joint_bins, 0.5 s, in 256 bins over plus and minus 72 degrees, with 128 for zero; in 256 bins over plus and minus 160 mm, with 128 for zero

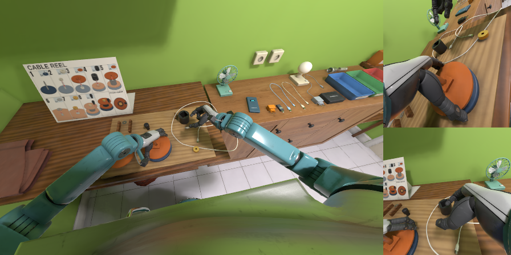R joints 17 37 -37 120 18 -47 85, 466 -87 956, 19 74 -64, 97 -25 0, 29, tips 15 16 125, 15 77 126, 6 43 74. L joints 27 35 -51 113 28 -60 19, 415 92 860, 1 -4 -100, -78 62 -4, 96, tips 16 24 116, 22 -116 119, 4 -115 121. Torso joints 370. Base. Camera 118 -14 1414, 55 -11 -83, -20 -98 0

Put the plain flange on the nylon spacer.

128 128 128 128 128 128 128 114 128 118 129 130 138 129 127 130 145 128 128 128 127 128 129 128 255 128 128 128 128 128 128 128 128 128 128 128 128 128
